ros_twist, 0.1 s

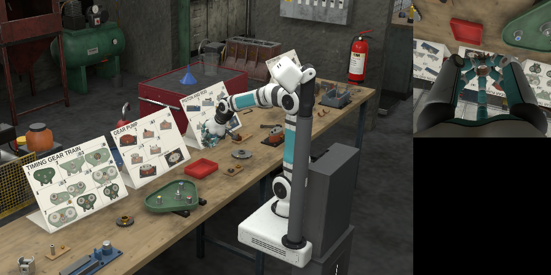R 564 -139 261, 52 -15 -84, 66 70 29, 28, tips 0 -23 147, 23 -8 147, 14 18 146, -11 16 145, -19 -7 146. Base. Camera -732 1607 1247, 55 -73 -41, -80 -60 0

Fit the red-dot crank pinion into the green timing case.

twist: {linear: {x: -0.002, y: 0.006, z: 0.002}, angular: {x: 0.00, y: 0.00, z: 0.00}}
gripper: {position: 0.013}
thumb: {thumb_x: 0.000, thumb_y: 0.000, thumb_z: 0.000}
index: {index_x: 0.000, index_y: 0.000, index_z: 0.000}
middle: {middle_x: 0.000, middle_y: 0.000, middle_z: 0.000}
ring: {ring_x: 0.000, ring_y: 0.000, ring_z: 0.000}
little: {little_x: 0.004, little_y: -0.010, little_z: 0.005}
cmd_vel: {linear: {x: -0.018, y: 0.211}, angular: {z: 0.00}}
